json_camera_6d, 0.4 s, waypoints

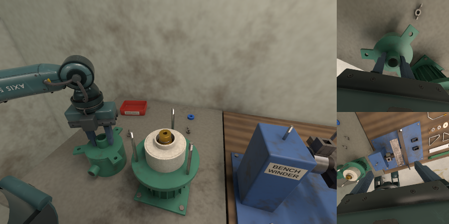R 329 -86 191, 0 82 57, 93 20 -30, 110. L -194 85 436, 0 82 57, 99 -6 9, 35. Base. Head 21 34. Camera 418, 0 -83 -57
{"right": {"position": [0.329, -0.086, 0.191], "rotation": [0.361, -0.527, 0.769, 0.932, 0.204, -0.298], "gripper": 0.110}, "left": {"position": [-0.194, 0.085, 0.436], "rotation": [-0.110, -0.564, 0.818, 0.994, -0.063, 0.090], "gripper": 0.035}, "base": [0.000, 0.000, 0.000], "head": [0.369, 0.601]}

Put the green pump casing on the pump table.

{"right": {"position": [0.329, -0.086, 0.191], "rotation": [0.361, -0.527, 0.769, 0.932, 0.204, -0.298], "gripper": 0.110}, "left": {"position": [-0.194, 0.089, 0.437], "rotation": [-0.110, -0.564, 0.819, 0.994, -0.070, 0.085], "gripper": 0.053}, "base": [0.000, 0.000, 0.000], "head": [0.369, 0.601]}
